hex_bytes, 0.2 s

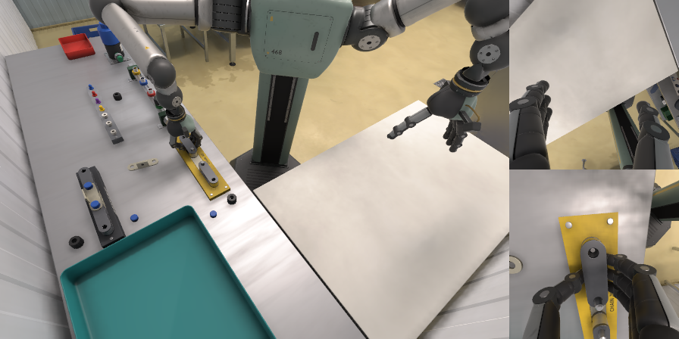R -204 730 655, 8 99 7, 82 -10 56, 16, tips 0 -17 143, 23 18 146, 0 17 146, -23 18 146. L 461 450 465, 0 100 0, -100 0 9, 126, tips 0 76 145, 23 -74 147, 0 -74 147, -23 -74 147. Base. Camera 765, 5 80 60, 100 -6 0

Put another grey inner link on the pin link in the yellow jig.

8007FC804800800800DD880080080080080E80280081080380080C8017FC7FD7FF800800800000800800800800800800800800800800800800800800800
